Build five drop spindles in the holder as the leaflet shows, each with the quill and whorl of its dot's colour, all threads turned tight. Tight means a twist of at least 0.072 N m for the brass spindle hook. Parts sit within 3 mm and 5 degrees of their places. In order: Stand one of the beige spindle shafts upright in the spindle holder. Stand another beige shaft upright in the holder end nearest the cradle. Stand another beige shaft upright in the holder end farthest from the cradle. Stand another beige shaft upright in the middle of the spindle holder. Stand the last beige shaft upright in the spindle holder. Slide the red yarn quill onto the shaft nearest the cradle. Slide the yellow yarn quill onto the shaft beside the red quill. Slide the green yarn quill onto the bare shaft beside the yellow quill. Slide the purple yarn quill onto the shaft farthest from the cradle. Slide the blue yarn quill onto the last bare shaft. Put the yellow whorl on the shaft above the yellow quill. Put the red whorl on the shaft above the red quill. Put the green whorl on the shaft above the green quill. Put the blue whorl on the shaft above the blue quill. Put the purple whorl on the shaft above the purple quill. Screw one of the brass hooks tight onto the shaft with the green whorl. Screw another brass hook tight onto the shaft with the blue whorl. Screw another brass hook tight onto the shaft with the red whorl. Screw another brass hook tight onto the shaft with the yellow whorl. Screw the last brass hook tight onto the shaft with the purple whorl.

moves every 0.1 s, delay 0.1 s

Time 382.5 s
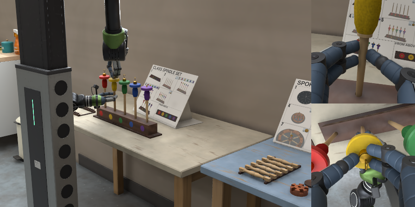C515 R446617836502600497558497419012t500486644i512514646m488515646e458568737 L445646834569500573573500431006t500512645i512488646m488488646e367570774

R499499499500500500500
Rt500501500
Rm500499499
R500500498500497500500t500499500i500501500m500501499 Lt500487495i500512495m500512495
R500500498500484500500i500502499 Lt500479489i500518491m500519491
R499499498500468500500 Lt500477488i500520490m500520490
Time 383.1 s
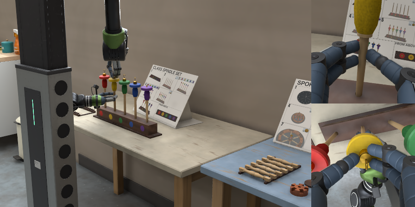C515 R446617836502600497559497419012t500486644i512514646m488516646e458568737 L445646834569500573573500431006t500512645i512488646m488488646e367570774

R499499498500453500500i500501500m500501500
R499499497500445500500
R499499497500441500500t500499500i500501501m500501501
R499499497500440501500t500497501i500502501m500502501
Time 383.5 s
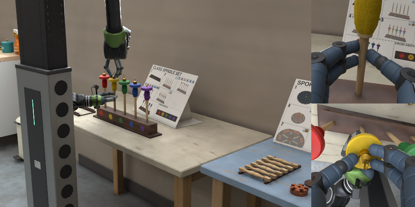C515 R445617835503600498589496455015t500485644i512516645m488517645e459567742 L445646834569500573573500431005t500511644i512488646m488488645e367570774

R499499497500442501500t500496501i500503501m500502501
R499499498500447501500t500496501
R499499498500462500500m500501500
R500499498500477500500m500501500
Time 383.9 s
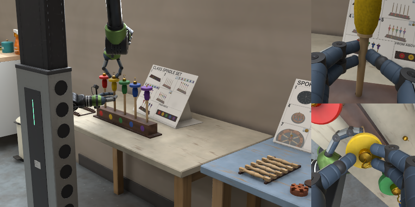C515 R445617835503600501597497523020t500481645i512518646m488518646e459563752 L445646834569500573573500431005t500511644i512488646m488488645e367570774

R500499498
hold
hold
hold
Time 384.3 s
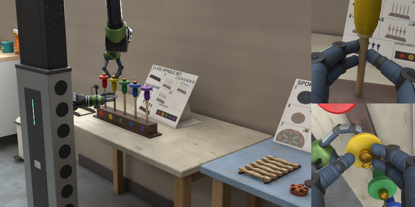C515 R445617835503600502591497542022t500480645i512519646m488519646e459561755 L445646834569500573573500431005t500511644i512488646m488489645e367570774

Rt500504500i500495500m500495500
hold
R500499498499504500500i500495500
R500499498499509500500t500504500i500495500m500495500
R500500499500520500500t500504501i500495500m500495500
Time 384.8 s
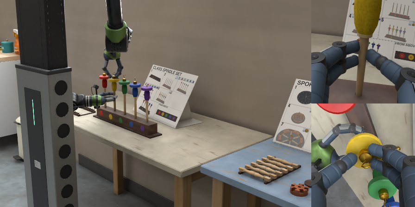C515 R445617835503600501591497541014t500484645i512515647m488515647e459561755 L445646834569500573573500431005t500511644i512488646m488489645e367570774

R500500500500530500500i500500499
R500500500500540500500t500501499i500498499m500498499
R500499500500545500500t500507496i500494498m500494497
R500499500501547500500t500512494i500490497m500490496
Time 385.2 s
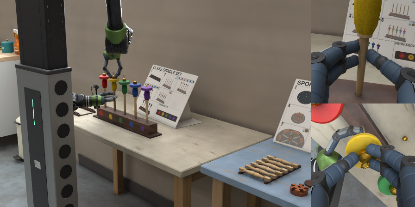C515 R445617835503600499599497511010t500486646i512513646m488513647e460563751 L445646834569500573573500431005t500511644i512488646m488488645e367570774

R500499500501548500500
R500499500501548500500t500511495m500490496
R500499500501549500500
R500499500501549500500t500511495
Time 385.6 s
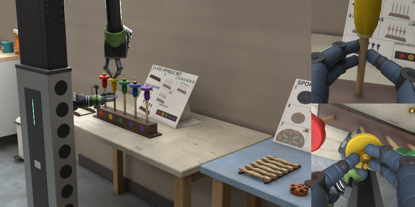C515 R445617835503600498589497455007t500487644i512511646m488512646e459567742 L445646834569500573573500431005t500511644i512488646m488488645e367570774

R500499499501548500500i500491496m500489495
R500498499501542500500t500511495
R500498499501534500500t500512495m500487494
R500498500500521500500
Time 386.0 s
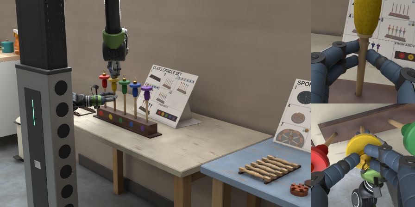C515 R446617836501600497551497414006t500488644i512510646m488513647e458569736 L445646834569500573573500431005t500511644i512488646m488488645e367570774

R500499499500510500500
R500499499500503500500
hold
hold
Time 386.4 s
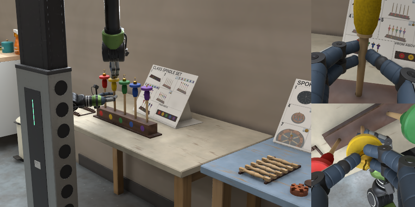C515 R446617836501600497534497406006t500488644i512509645m488514647e457569735 L445646834569500573573500431005t500511644i512488646m488488645e367570774

hold
hold
hold
R499498498t500510496i500494498m500485494
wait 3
Rt500508497i500495498m500488495
Rt500503499i500498499m500496498
Rt500499500i500501500m500501500
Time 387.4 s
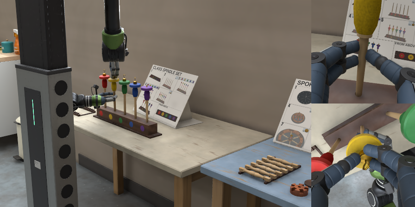C515 R446617836501600497534497406006t500488644i512509646m488514647e457569735 L445646834569500573573500431005t500511644i512488646m488488645e367570774

Rt500498500i500502500m500502500
Rt500497500i500503500m500503500
Ri500503500
hold
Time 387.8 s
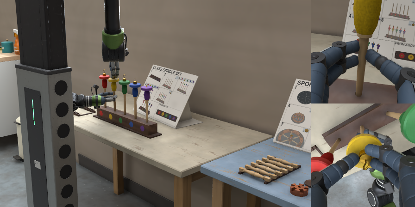C515 R446617836501600497534497406012t500485644i512511646m488517647e457569735 L445646834569500573573500431005t500511644i512488646m488488645e367570774

Rt500501500i500502500
R500500499500497500500
R499500499500480500500
R498500498500461499500t500501502i500498501m500495500
R498499498500452500500t500502502i500497501m500494500
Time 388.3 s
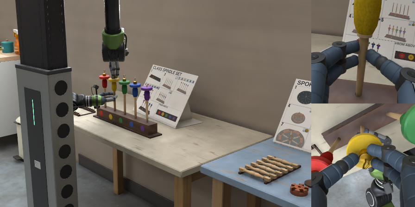C515 R446617836501600497540497408013t500486644i512514646m488518647e457569735 L445646834569500573573500431005t500511644i512488646m488488645e367570774

R499499499500456500500t500503501i500501501
Rt500504498i500496498m500496498
R500499499500494500500t500513494i500489495m500490496
R500499499500519500500t500512494i500487495
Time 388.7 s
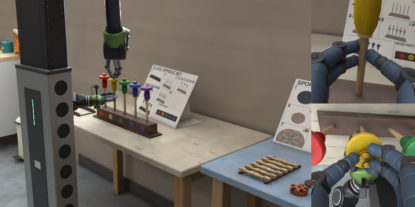C515 R445617835503600498579497439010t500487646i512514647m488513647e459567740 L445646834569500573573500431005t500511644i512488646m488488645e367570774

R500499499500536500500
R500499499501544500500t500513494i500488495m500491496
R501499499501542500500t500510496i500491497m500492497
R500499500501528500500t500503499i500498499m500497499
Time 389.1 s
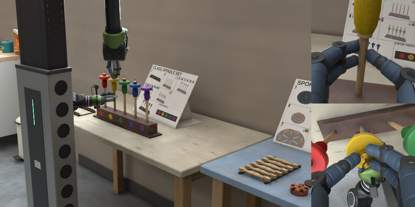C515 R445617835502600497556496417007t500488644i512511646m488513647e458568737 L445646834569500573573500431005t500511644i512488646m488488645e367570774

R500499500t500499500i500502500m500500499
R500500499500504500500t500497500i500504500m500501499
Rt500496500i500505500m500501499
Rt500496500i500505500m500502499
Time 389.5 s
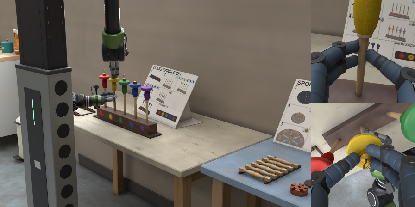C515 R446617836501600497534497406010t500487645i512513646m488515647e457569735 L445646834569500573573500431005t500511644i512488646m488488645e367570774

Rm500502500
hold
Rt500498500
hold
R500499499t500498500m500501500 Lt500484493i500515494m500516493
